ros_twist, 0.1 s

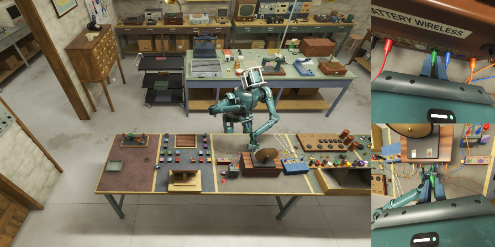R 483 -220 1195, 41 18 -89, 0 -98 -19, 11. L 572 -133 852, 63 -17 -76, -26 -96 -1, 11. Base. Camera 1551 -1060 2500, -69 16 -71, 25 97 -2

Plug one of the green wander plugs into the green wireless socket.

right_twist: {linear: {x: 0.000, y: 0.000, z: 0.000}, angular: {x: 0.00, y: 0.00, z: 0.00}}
right_gripper: {position: 0.000}
left_twist: {linear: {x: 0.039, y: -0.010, z: 0.000}, angular: {x: 0.00, y: 0.00, z: 0.00}}
left_gripper: {position: 0.000}
cmd_vel: {linear: {x: 0.000, y: 0.000}, angular: {z: 0.00}}
